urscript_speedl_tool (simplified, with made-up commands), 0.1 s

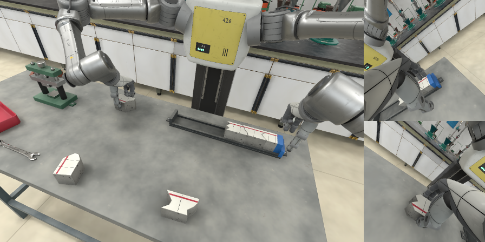R -214 482 671, 0 100 0, 39 0 92, 44, tips 14 20 134, 26 80 135, 7 80 135, -11 44 70. L 353 387 401, 0 100 0, -33 0 -94, 69, tips 12 -8 134, 25 -94 135, 7 -94 135, -11 -44 71. Base. Camera 520, 5 65 76, 100 -7 0

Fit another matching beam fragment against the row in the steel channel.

right: speedl(in_tool([-0.001, 0.002, -0.109, 0.00, 0.00, 0.00]), a=5)
right: rq_move(184)
right: set_thumb([0.003, 0.013, -0.006])
right: set_index([-0.005, -0.025, -0.007])
right: set_middle([-0.002, -0.015, -0.006])
right: set_ring([0.000, 0.000, -0.019])
left: speedl(in_tool([0.000, 0.000, 0.000, 0.00, 0.00, 0.00]), a=5)
left: rq_move(84)
left: set_thumb([0.000, 0.000, 0.000])
left: set_index([0.000, 0.000, 0.000])
left: set_middle([0.000, 0.000, 0.000])
left: set_ring([0.000, 0.000, 0.000])
set_base([0.000, 0.000, 0.00])
